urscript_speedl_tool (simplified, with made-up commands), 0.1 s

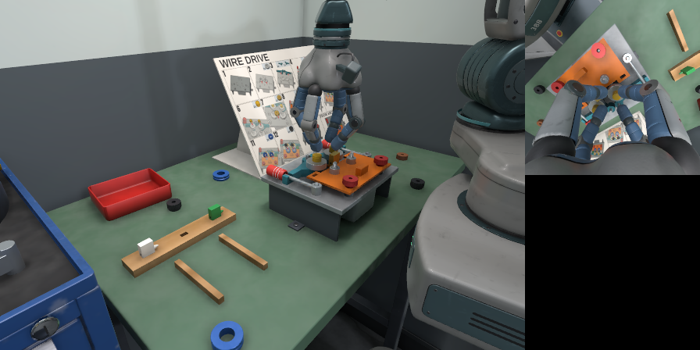R 111 215 568, 0 100 0, -80 0 60, 30, tips 0 -24 157, 26 0 157, 0 25 157, -26 0 157. Base. Camera 364, -1 45 89, 100 1 0

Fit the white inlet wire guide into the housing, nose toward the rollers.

speedl(in_tool([0.203, 0.131, 0.013, -0.01, 0.01, -1.00]), a=5)
rq_move(206)
set_thumb([0.000, 0.000, 0.000])
set_index([0.000, 0.000, 0.000])
set_middle([0.000, 0.000, 0.000])
set_ring([0.000, 0.000, 0.000])
set_base([0.000, 0.000, 0.00])
